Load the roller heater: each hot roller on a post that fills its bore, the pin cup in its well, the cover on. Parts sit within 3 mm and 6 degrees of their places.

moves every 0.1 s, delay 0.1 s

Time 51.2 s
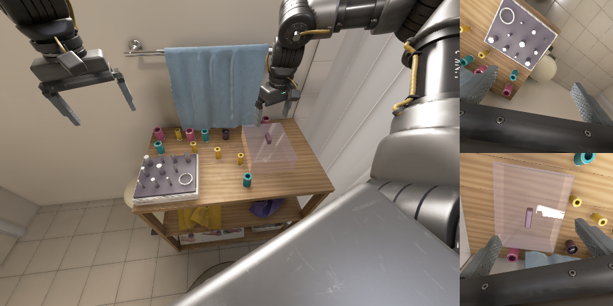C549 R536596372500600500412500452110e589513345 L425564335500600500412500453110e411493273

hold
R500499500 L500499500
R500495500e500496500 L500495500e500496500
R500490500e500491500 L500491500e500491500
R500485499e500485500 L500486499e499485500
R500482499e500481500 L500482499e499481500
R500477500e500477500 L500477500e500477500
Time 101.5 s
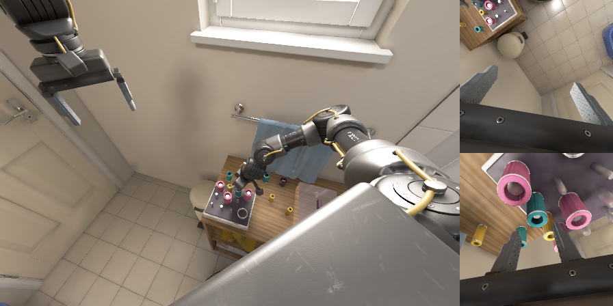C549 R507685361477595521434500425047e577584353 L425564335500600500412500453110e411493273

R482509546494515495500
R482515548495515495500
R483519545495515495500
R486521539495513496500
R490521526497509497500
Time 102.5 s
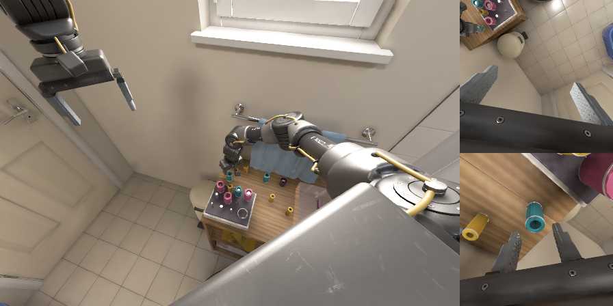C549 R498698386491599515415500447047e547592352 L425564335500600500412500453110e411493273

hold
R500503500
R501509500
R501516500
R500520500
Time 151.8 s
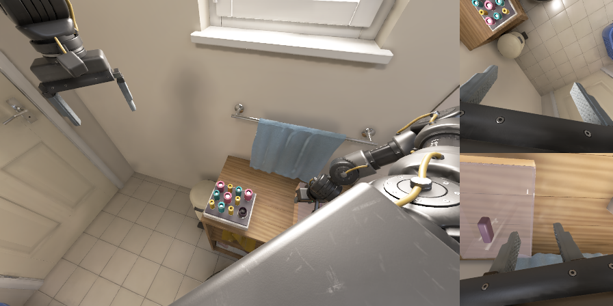C549 R587683335502598521400500510050e631565320 L425564335500600500412500453110e411493273

R552502504498517500500
R536508502498512501500
R520513502499507501500
R508512500
hold
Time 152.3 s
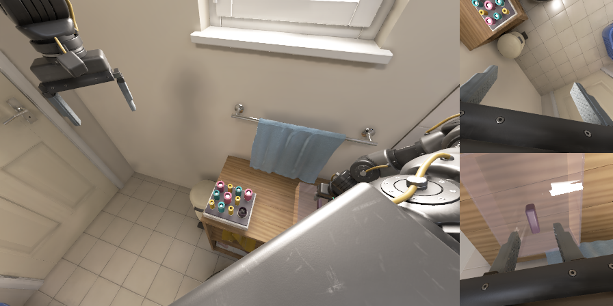C549 R606686337505599517405499531050e633562316 L425564335500600500412500453110e411493273

hold
hold
hold
hold
R500506500500500499487
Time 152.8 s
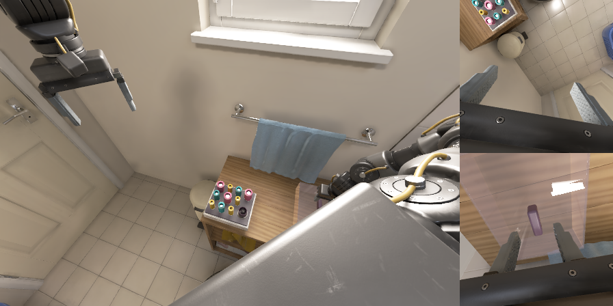C549 R606687337505598517405500531050e633563317 L425564335500600500412500453110e411493273

R500512500
R500517500
R500518500
R500516500
R500512500
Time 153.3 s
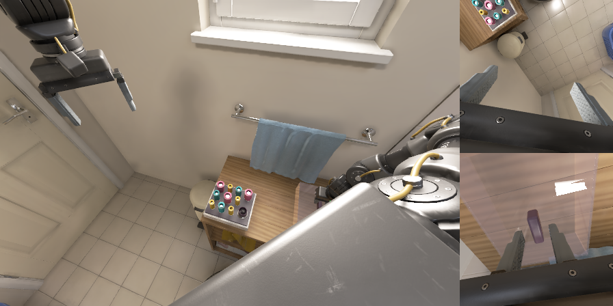C549 R606693337506598517405500531037e630568320 L425564335500600500412500453110e411493273

R500507500
hold
hold
hold
R500499500500500500462
hold
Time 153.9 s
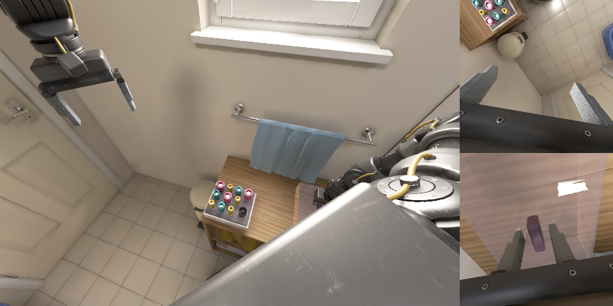C549 R606696337506598517405500531037e629569321 L425564335500600500412500453110e411493273

hold
hold
hold
hold
R499494500
R497482500500499500500
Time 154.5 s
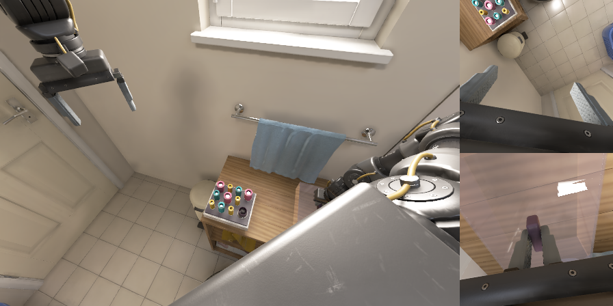C549 R606696337506598517405500531015e630569321 L425564335500600500412500453110e411493273

R493469500500497500500
R486461500500494500500
R478460501500491500500
R472464502500489500500
R466469503500486500500
